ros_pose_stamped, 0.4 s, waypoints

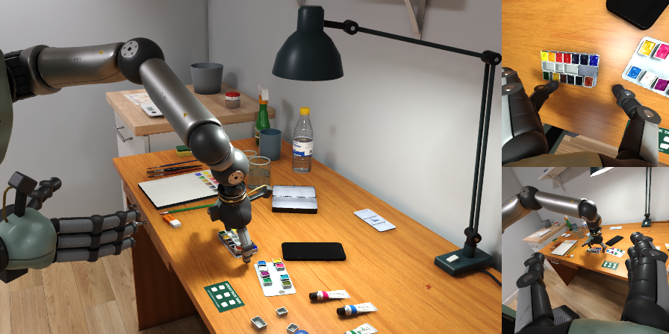R 568 -179 1057, 17 98 -7, 96 -18 -23, 126, tips 0 -75 145, 23 74 147, 0 74 147, -23 74 147. L 643 222 792, -6 34 -94, 69 -66 -29, 84, tips 0 52 145, 23 -100 132, 0 -50 147, -23 -102 129. Camera 983 -681 1375, -30 87 -38, 94 33 1
right_pose: {position: {x: 0.5681, y: -0.1791, z: 1.0572}, orientation: {x: -0.609, y: -0.404, z: -0.466, w: 0.498}}
right_gripper: {position: 0.1261}
right_thumb: {thumb_x: 0.0000, thumb_y: -0.0753, thumb_z: 0.1451}
right_index: {index_x: 0.0230, index_y: 0.0736, index_z: 0.1467}
right_middle: {middle_x: 0.0000, middle_y: 0.0736, middle_z: 0.1467}
right_ring: {ring_x: -0.0230, ring_y: 0.0736, ring_z: 0.1467}
left_pose: {position: {x: 0.6434, y: 0.2216, z: 0.7915}, orientation: {x: -0.910, y: -0.373, z: -0.037, w: 0.174}}
left_gripper: {position: 0.0842}
left_thumb: {thumb_x: 0.0000, thumb_y: 0.0522, thumb_z: 0.1449}
left_index: {index_x: 0.0230, index_y: -0.0996, index_z: 0.1318}
left_middle: {middle_x: 0.0000, middle_y: -0.0496, middle_z: 0.1470}
left_ring: {ring_x: -0.0230, ring_y: -0.1024, ring_z: 0.1290}

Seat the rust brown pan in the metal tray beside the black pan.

right_pose: {position: {x: 0.5676, y: -0.1782, z: 1.0576}, orientation: {x: -0.609, y: -0.405, z: -0.466, w: 0.497}}
left_pose: {position: {x: 0.6126, y: 0.2505, z: 0.7972}, orientation: {x: -0.910, y: -0.378, z: -0.105, w: 0.132}}
left_gripper: {position: 0.0841}
left_thumb: {thumb_x: 0.0000, thumb_y: 0.0514, thumb_z: 0.1450}
left_index: {index_x: 0.0230, index_y: -0.1039, index_z: 0.1276}
left_middle: {middle_x: 0.0000, middle_y: -0.0500, middle_z: 0.1469}
left_ring: {ring_x: -0.0230, ring_y: -0.1028, ring_z: 0.1287}
